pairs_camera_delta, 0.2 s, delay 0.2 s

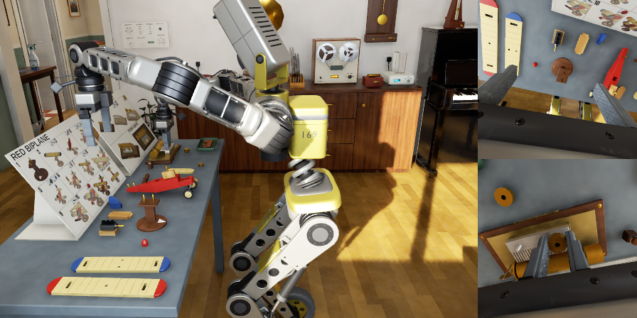R -311 -62 1676, 3 93 37, -10 37 -92, 25. L -373 -67 1030, 3 93 37, 3 -37 93, 110. Base. Camera 612, -3 -93 -37

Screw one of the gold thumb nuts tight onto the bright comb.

R: position x=+1 y=+1 z=+1 rotation rx=+1.8 ry=+50.6 rz=+20.1 grip=-13 | L: position x=+0 y=+0 z=+0 | base forward=+0 left=+0 turn_left=+0.0
